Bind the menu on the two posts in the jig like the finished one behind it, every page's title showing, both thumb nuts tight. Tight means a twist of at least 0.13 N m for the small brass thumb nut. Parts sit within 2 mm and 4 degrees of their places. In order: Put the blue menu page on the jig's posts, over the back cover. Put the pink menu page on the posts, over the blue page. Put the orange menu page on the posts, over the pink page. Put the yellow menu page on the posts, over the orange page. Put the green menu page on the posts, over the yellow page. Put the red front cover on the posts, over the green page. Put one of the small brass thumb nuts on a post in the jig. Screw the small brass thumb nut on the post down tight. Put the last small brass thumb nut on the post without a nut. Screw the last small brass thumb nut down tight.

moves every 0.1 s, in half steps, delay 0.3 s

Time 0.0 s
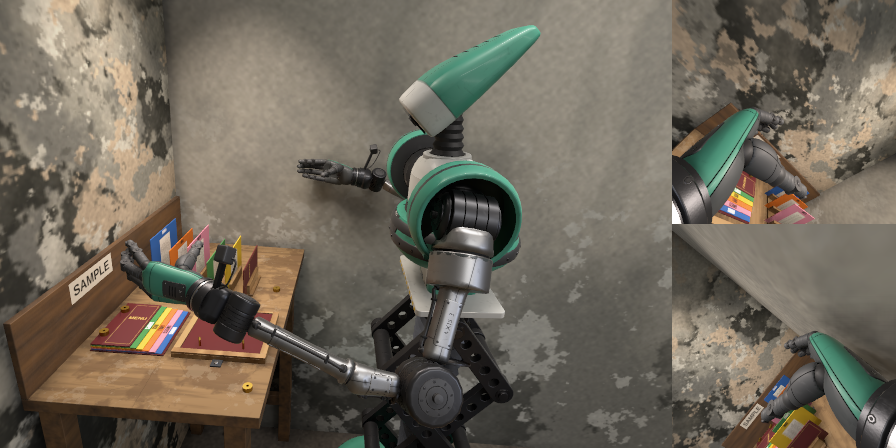C520 R485578586425495434434489575096t515488623i521606624m504606625r487607622l472604602e609609564 L426582432466486593594505534096t515512623i521394624m504394625r487393622l472396602e543622393

hold
B503501499
B512505498
B523509496
B531512494
B535514493
B534514494
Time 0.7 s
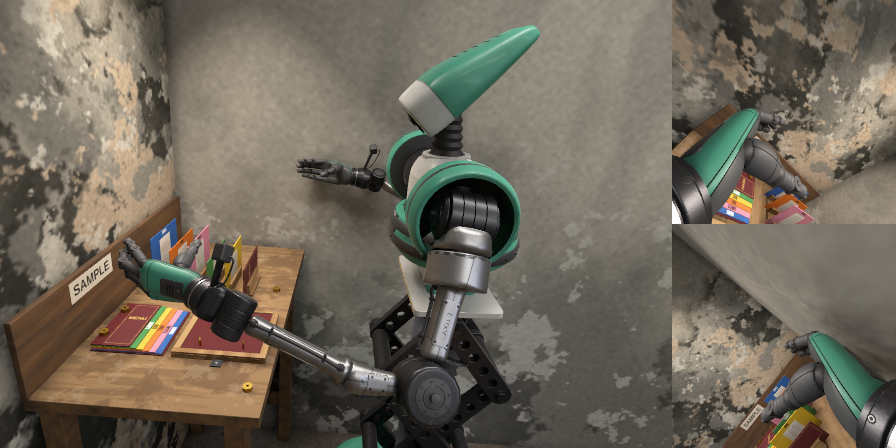C520 R483577585425494434435489575096t515488623i521606624m504606625r487607622l472604602e605609562 L422581432467486593594506534096t515512623i521394624m504394625r487393622l472396602e538622391

B529511495
B519507496
hold
hold
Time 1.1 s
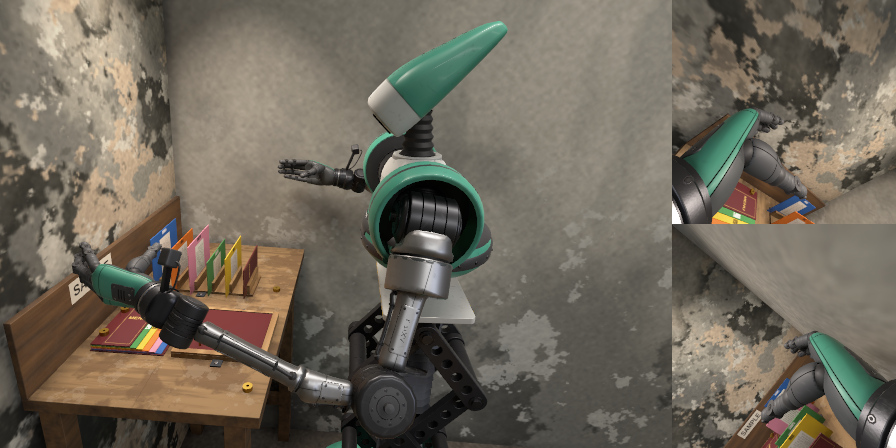C520 R467578580424495435436489576096t515488623i521606624m504606625r487607622l472604602e592609556 L404583428469486594595505532096t515512623i521394624m504394625r487393622l472396602e521622387

hold
hold
hold
hold
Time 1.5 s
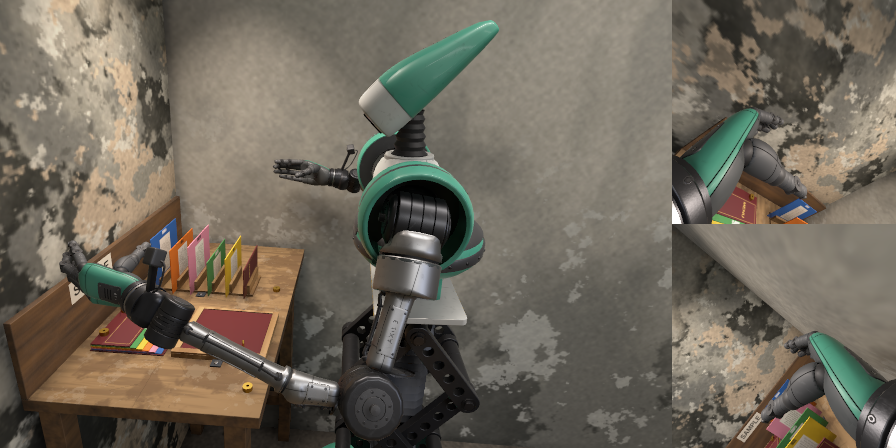C520 R468577581424495436437489576096t515488623i521606624m504606625r487607622l472604602e590609555 L404582429469486594595506532096t515512623i521394624m504394625r487393622l472396602e519622386

hold
hold
hold
hold
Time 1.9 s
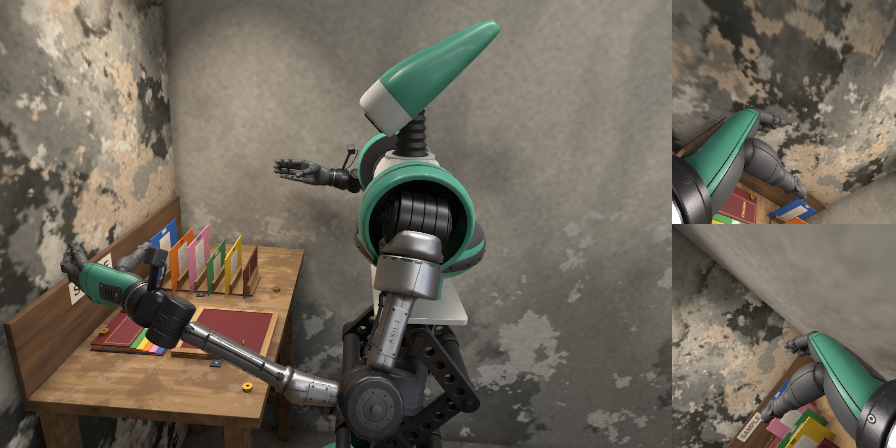C520 R467578580424495436437489576096t515488623i521606624m504606625r487607622l472604602e590609555 L403582428469486594595505532096t515512623i521394624m504394625r487393622l472396602e519622386

hold
Rr500499500
Ri501500500m501500500r500480501l501492504
Ri502500500m502500500r501448487l503463506
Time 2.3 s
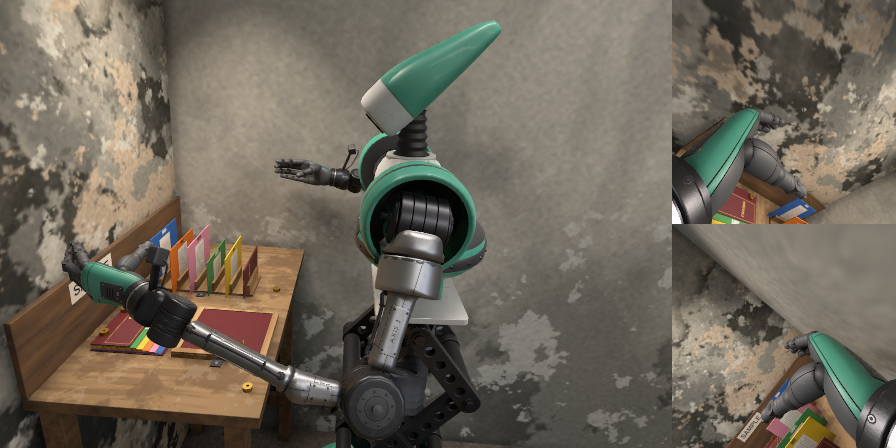C520 R467578581424495436437489576096t515488623i521606624m504606625r487607622l472604602e590609555 L403582428469486594595505532096t515512623i521394624m504394625r487393622l472396602e519622386

Ri502500500r502439457l507439486
Rr502461448l506449460
Rr502488463l504476457
Rr501499489
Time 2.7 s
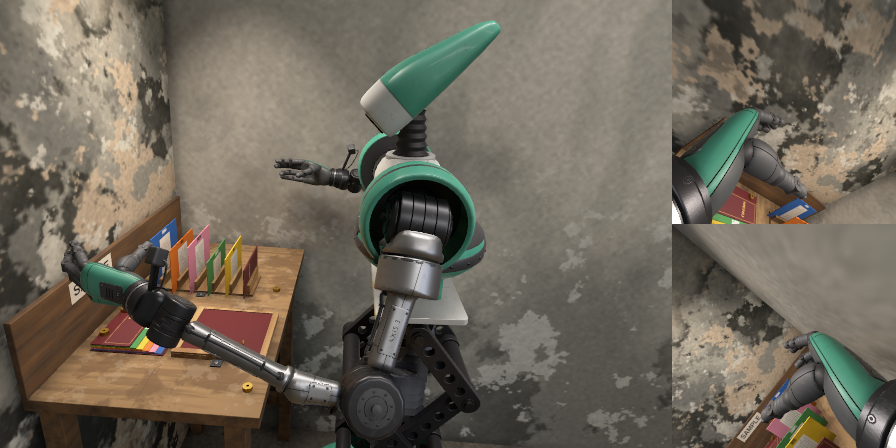C520 R467578581424495436437489576096t515488623i523605624m506606625r489552605l475562606e590609555 L403582428469486594595505532096t515512623i521394624m504394625r487393622l472396602e519622386

Rr500500498
Rr500500498
Rl500500498 Li499500500m500507500r500502500
Rr500500498 Li497500500m500533494r500520501l501508504
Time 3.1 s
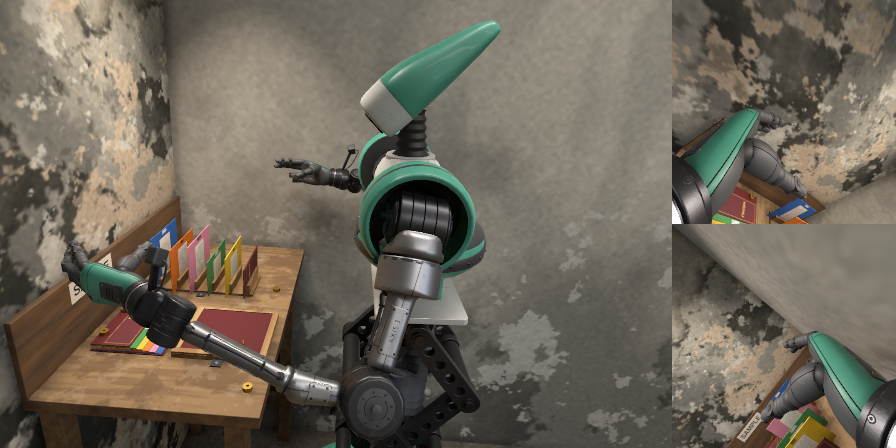C520 R467578581424495436437489576096t515488623i523606624m506606625r490540570l479538564e590609555 L403582428469486594595505532096t515512623i521394624m504394625r487393622l472396602e519622386

Rr500500498l500500498 Li495500500m501555473r501551487l503537506
Lm502549457r502561457l507561486
Rl500500498 Li497500500m502525462r502539448l506551460
Lm501507480r502513465l504524457
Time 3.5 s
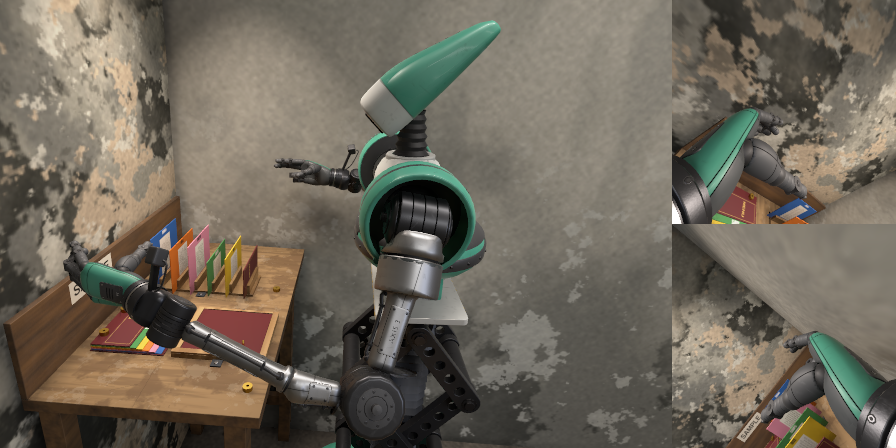C520 R467578581424495436437489576096t515488623i523606624m506606625r490540567l479538562e590609555 L403582428469486594595505532084t515512623i518395624m504431616r488420621l473411608e519622386

Rl500501499 Lm500502493r501501488l500503476
Lm500500495l500500492
R497500499t500503501i500494501m500497500 Lt500498501i500507502m500500496r500499496l500499495
R489508497506498500500t500508501i500489501m500492500 L501506502493504504500t500492501i500512501
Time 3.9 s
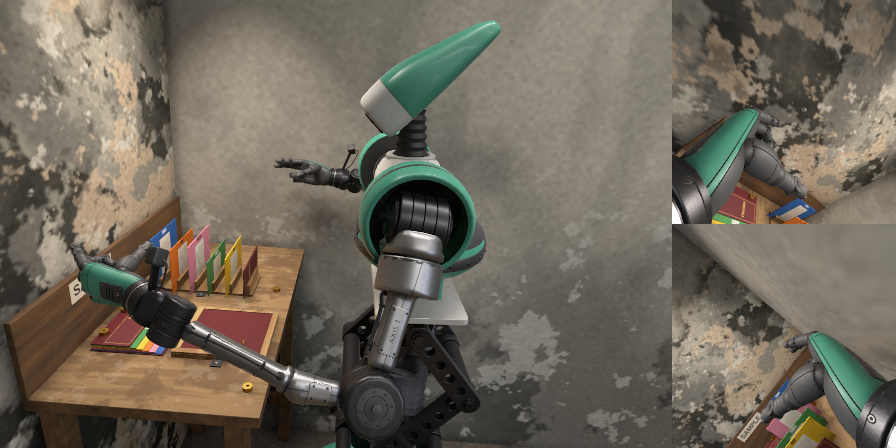C520 R467578581424495436437489576096t515488623i523606624m506606625r490540566l478539560e590609555 L403582428469486594595505532071t515512623i515395624m506457578r490460570l479462565e519622386

R477518493510496499500t500512501i500486500m500488500 L500514506487510511500t500488501i500515498
R462530487516494499500t500512500i501488500m500488500 L499524511482514514500t500487501i500511494
R450538483523490499500t500511500i501488500m500488500 L500530513477518518500i500511487
R441542481525488498500t500512500i500487500m500488500 L500532513473520520500i501511485
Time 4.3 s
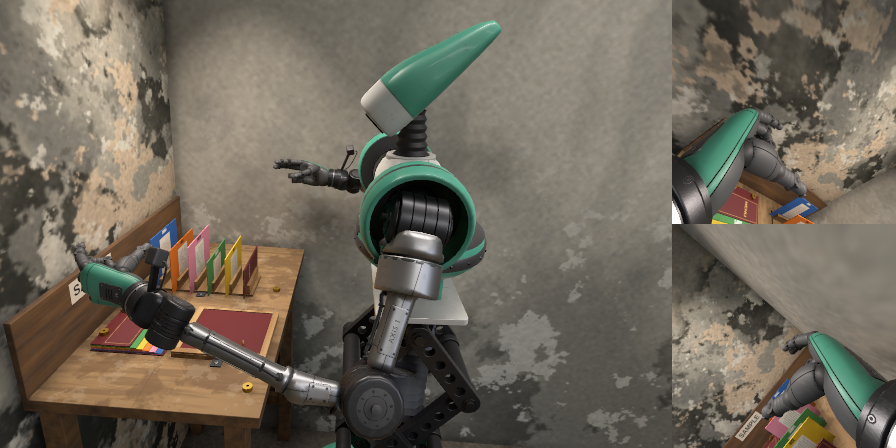C520 R465580580425497434435486575085t515496624i523594625m506598625r490540566l478539560e589610557 L403584429473490596595510528059t515506624i515408625m506456574r490459566l478461560e518622387

R438542478527488498500t500514500i500488500m501488500 L500532513473520521500t500499497i501510489
R435540475527488498500t500512500i500488500m501488500e450504548 L500532513473520521500t500495493i501510496
R432538474527486498500t500510500i500495500m500488500 L501532515473520520500t500489485i500503499
R431536474526486496500t500509500i500495500m500493500 L501532515471520520500t500489484i500504500
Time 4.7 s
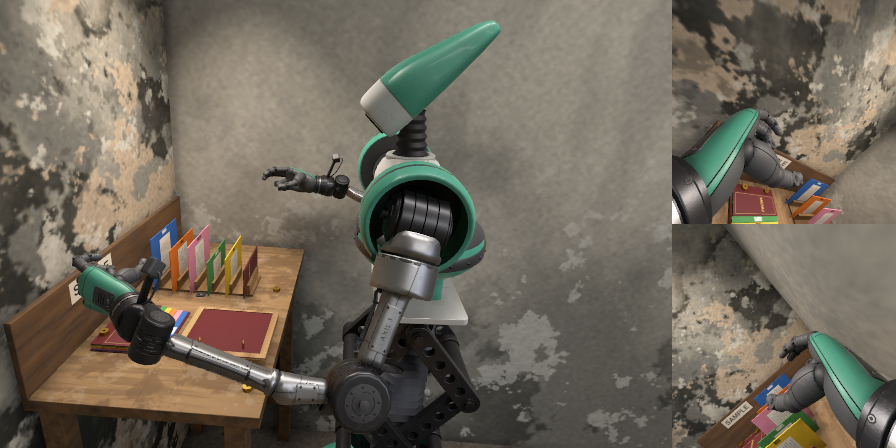C520 R453589576430510429429474566053t515512624i524577625m506582625r490540566l478539560e579614563 L404591432487505599595528511041t515496624i516424608m506456574r490459566l478461560e513622391

R430534473526486496500t500503500i500497500m500495500 L500534513471518522500t500491489i500502500
R428530473526486496500t500503500i500497500m500496500 L500532513473518521500t501491495
R425524472524484496500t500503499m500498499 L501532516473520520500t500499499i500503499l500500499
R425520472524484496500t501512497i499494498m500494498r500501498l501500498 L501530516473520520500t500495499i501508497m500500498r500500498l500500498
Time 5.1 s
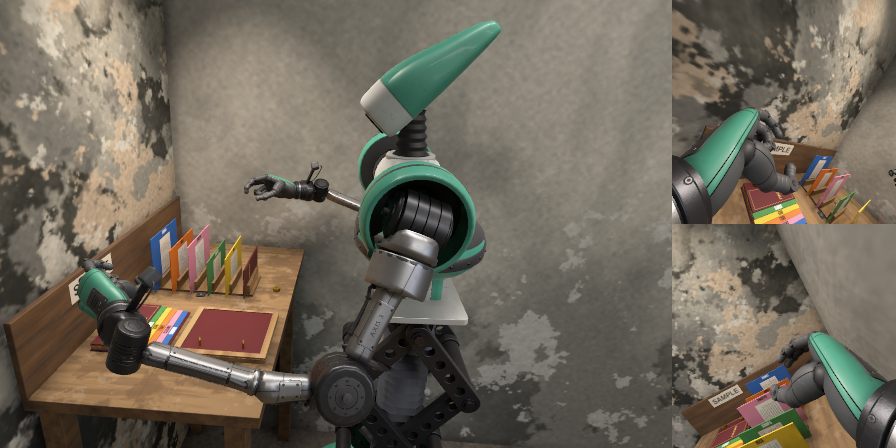C520 R438597570439526425422464551033t515523624i524570625m506571625r490540566l478539560e565615574 L404599434499525597590543490025t516483608i517430608m506457574r490459566l478461560e507619391

R426516474525486494500t500501500i500499500m500499500r500501500l501500500e423470547 L502532514473520520500t501498500i500499500m501500500r500501500l501500500
R426510474525486492500t500505499i500497499m500497499r500500499l500500499e421460547 L502532514471520522500t501497500i499497501m500500501r500500501
R427506476525488492500t499496501i500503501m500502501r500500501l500500501 L503530516471518522500
R429504477524488490500m500502501 L503532516473518520500t500499500
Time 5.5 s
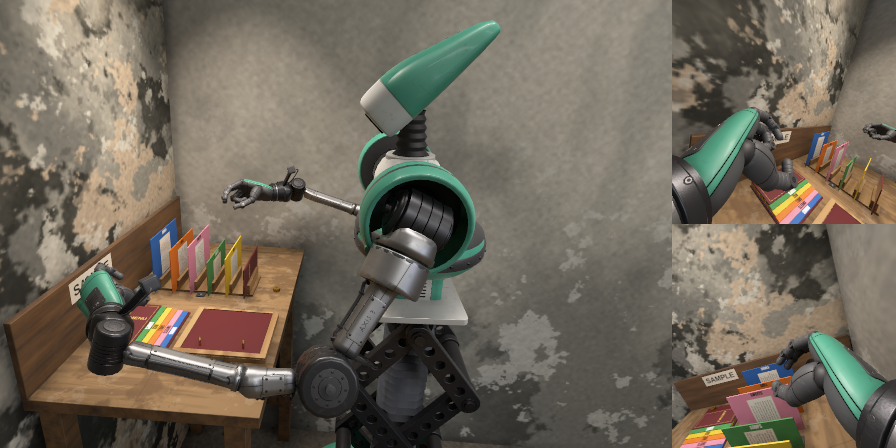C520 R422603564449541424415459534021t516530623i523565624m506566624r490541565l479539559e548611583 L405607438508544589580551468017t516477606i518434606m506457573r490460565l479461559e500616391

R430500479525490487500 L503532516473520520500
R433496482525492486500t500498501 L503532516473520521500
R437494483525494486500 L503530516473520521500
R443492481525496486500 L503530516473520520500
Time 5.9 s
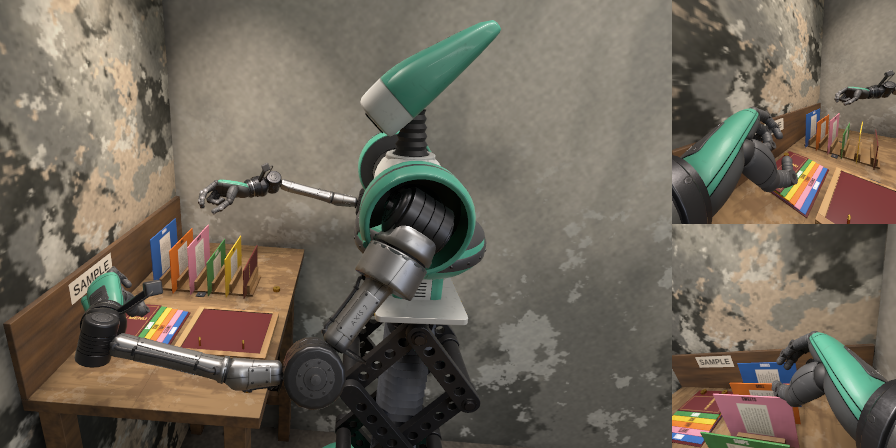C520 R407605559460559429410461518027t515526624i523568625m506568625r490540566l479539560e530603590 L406615441511563577565554446017t517476607i517430608m506457575r490460566l479461560e495612391

R447490480524498484500 L503530516473518520500
R451488478524498484500 L505530515473518521500
R457488478524500484500 L504530513473520521500
R463490476525502486500 L504532513473520521500
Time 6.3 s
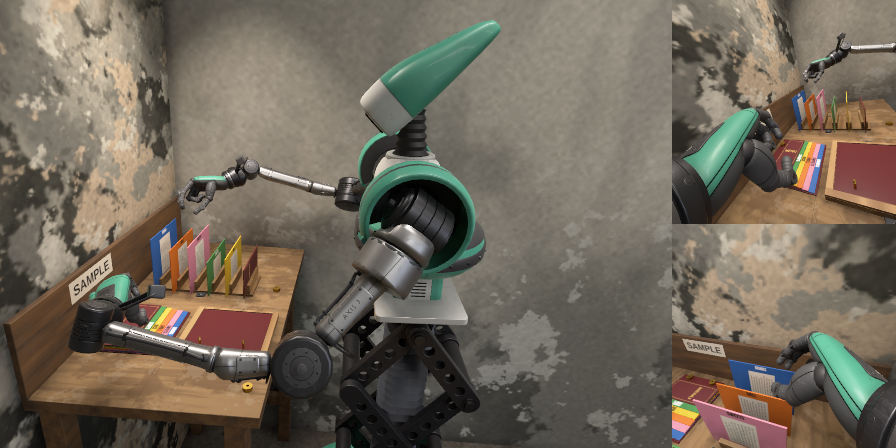C520 R394605556471575440405470508028t515525625i523568625m506568625r490541566l479539560e513596588 L406623443511579561547550427017t517475606i517430608m506457575r490460566l479461560e491610392

R465492478525504487500 L504532513473520521500
R471492476525504487500 L504530511473518520500
R475494477524504490500 L503530509473518520500
R481496481520504491500 L502524506478516518500
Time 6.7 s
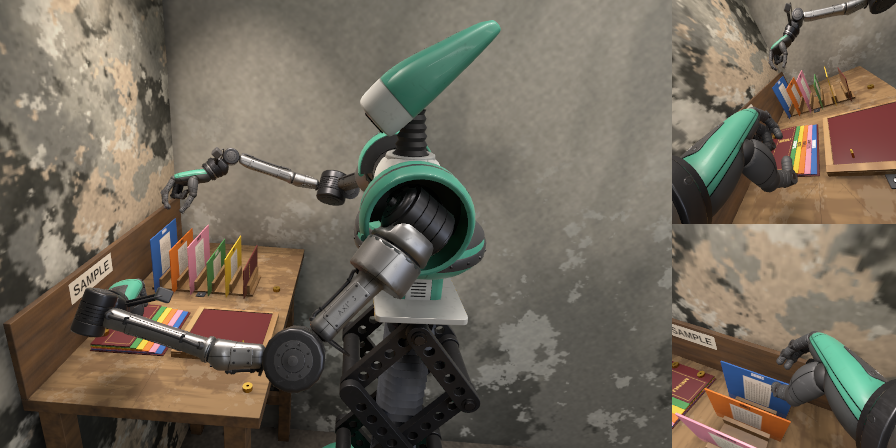C520 R386603552480587455402480504028t515525625i523568625m506568625r490541566l479539560e500591583 L407630446505590542528540412017t517475606i517430608m506457575r490460566l479461560e489608393

R487496487515504495500 L503518503485512511500
R496496493508502497500 L503510501492506507500
hold
hold
